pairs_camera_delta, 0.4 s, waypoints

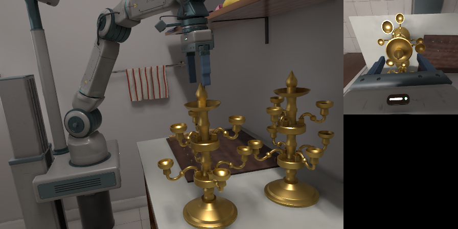R 72 -93 721, 11 97 21, -26 -18 95, 90. Base. Camera 479, -10 -97 -23

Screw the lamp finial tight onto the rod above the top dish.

position x=-25 y=-43 z=+26 rotation rx=-8.0 ry=-26.6 rz=-7.3 | base forward=+0 left=+0 turn_left=+0.0
